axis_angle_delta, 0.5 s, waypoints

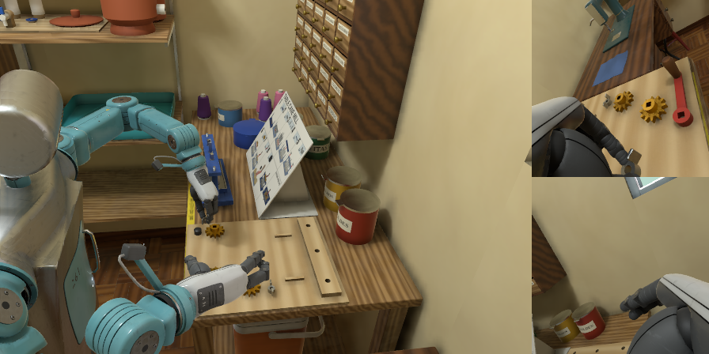R 443 -198 1148, 17 90 -40, 98 -18 2, 96, tips 15 -12 123, 21 106 124, 4 106 125. L 435 186 942, 0 0 -100, -50 87 0, 3, tips 15 -34 124, 16 -60 125, 7 -44 65. Base. Camera 393 -677 1616, 20 82 -54, 98 -22 3

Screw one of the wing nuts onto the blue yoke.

right position: 0.0 0.0 0.0
left position: 3.2 6.0 5.2; rotation: 0.01 0.02 1.00 22.0; gripper: 0.0; thumb: 0.1 -1.0 -0.3; index: 0.1 0.9 -0.3; middle: 0.0 0.0 -0.1
base: 0.0 0.0 0.0
